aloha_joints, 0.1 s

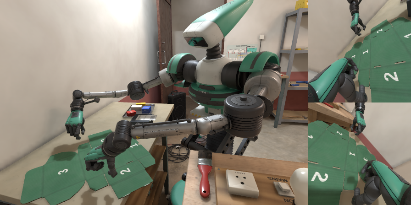R joints 68 38 -28 47 84 -83 -71, 644 -352 50, 4 7 -100, 48 87 9, 29, tips 16 16 107, 16 77 108, 6 43 75, -10 40 66, -21 39 60. L joints 90 18 -87 59 104 -46 -39, 650 -30 51, 8 -9 -99, -36 93 -11, 28, tips 16 -17 107, 16 -77 107, 6 -44 74, -10 -41 66, -21 -39 60. Torso joints 191. Base. Camera 781 479 456, -56 -77 -31, -80 60 -6
[1.572, 0.315, -1.519, 1.037, 1.822, -0.802, -0.672, 0.30, 0.016, -0.017, 0.107, 0.016, -0.077, 0.107, 0.006, -0.044, 0.074, -0.010, -0.041, 0.066, -0.021, -0.039, 0.060, 1.184, 0.672, -0.492, 0.813, 1.465, -1.441, -1.236, 0.31, 0.016, 0.016, 0.107, 0.016, 0.077, 0.108, 0.006, 0.043, 0.075, -0.010, 0.040, 0.066, -0.021, 0.039, 0.060, 0.191, 0.000, 0.000, 0.000]

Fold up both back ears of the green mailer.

[1.557, 0.189, -1.460, 0.788, 1.869, -0.872, -0.841, 0.31, 0.016, -0.016, 0.106, 0.016, -0.078, 0.107, 0.006, -0.043, 0.074, -0.010, -0.041, 0.066, -0.021, -0.039, 0.060, 1.198, 0.664, -0.501, 0.786, 1.456, -1.448, -1.254, 0.31, 0.016, 0.016, 0.107, 0.016, 0.078, 0.108, 0.006, 0.043, 0.075, -0.010, 0.040, 0.066, -0.021, 0.039, 0.060, 0.191, 0.000, 0.000, 0.000]
